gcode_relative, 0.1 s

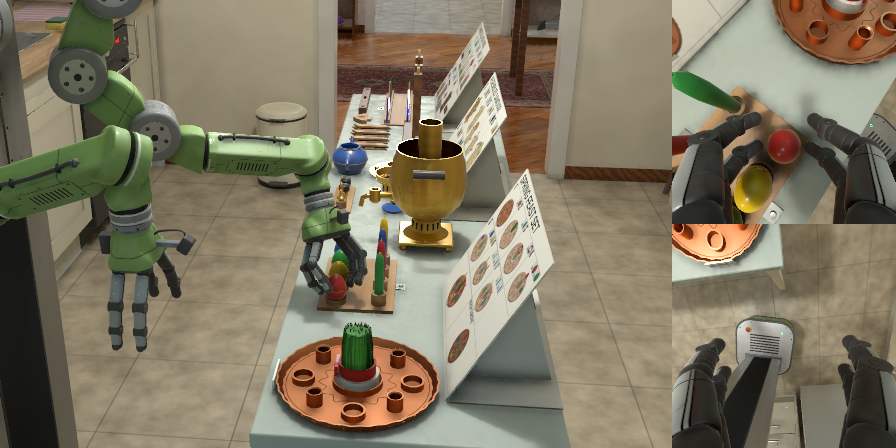R 312 -157 202, 4 5 -100, 14 -99 -5, 126, tips 18 -74 147, 18 74 147, -18 74 147, -18 -74 147. L 464 303 53, 36 -33 -87, -67 -74 0, 50, tips 19 33 147, 18 -33 147, -18 -32 147, -18 33 147. Base. Camera 950 -1197 869, -29 87 -40, 95 31 0

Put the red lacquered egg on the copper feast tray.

T2 G91 G1 X-0.3 Y-0.3 Z-0.6 A0.0 B0.0 C0.0 S49.7
